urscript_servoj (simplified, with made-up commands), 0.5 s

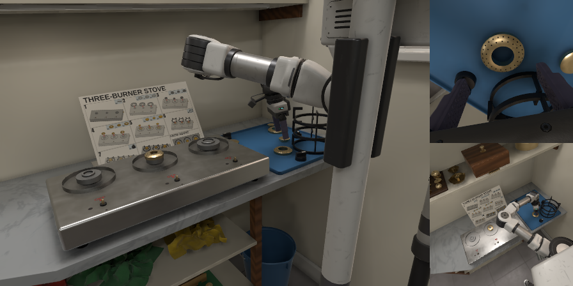R joints -35 103 101 111 73 66 -138, 660 -189 909, -8 -18 -98, 92 -40 -1, 82. Torso joints 662. Base. Camera -146 518 1269, 83 -44 -35, -48 -87 -6
servoj([-0.6194, 1.7968, 1.7694, 1.9451, 1.2819, 1.1598, -2.4000])
rq_move(64)
set_torso([0.662])
set_base([0.000, 0.000, 0.0000])

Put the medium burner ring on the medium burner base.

servoj([-0.5858, 1.7620, 1.8254, 1.9370, 1.3393, 1.1061, -2.4467])
